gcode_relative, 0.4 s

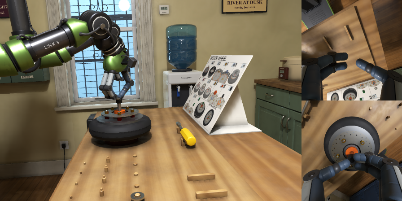R 445 -12 149, 0 0 -100, -67 -74 0, 7, tips 0 -12 129, 12 12 131, -12 12 131. L 444 360 168, 0 0 -100, 49 87 0, 16, tips 0 17 129, 12 -16 131, -12 -16 131. Base. Camera 486 -800 284, 7 98 -18, 100 -8 -4

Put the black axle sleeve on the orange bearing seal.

T1 G91 G1 X0.7 Y-0.1 Z-18.1 A0.0 B0.0 C0.0 S0.0
T2 G91 G1 X0.0 Y0.0 Z0.0 A0.0 B0.0 C0.0 S16.2
